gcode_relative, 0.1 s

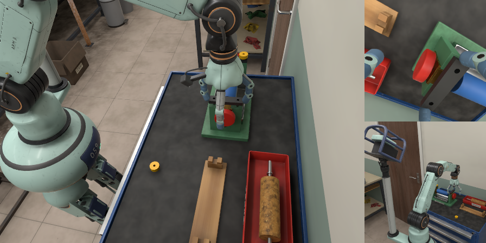R 566 -46 1101, 2 1 -100, 19 98 2, 104, tips 0 -66 147, 50 27 146, -50 28 146. Base. Camera 542 -523 1572, -13 67 -74, 99 6 -12

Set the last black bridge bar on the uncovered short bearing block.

G91 G1 X-0.1 Y-0.1 Z-2.6 A0.0 B0.0 C0.0 S88.5
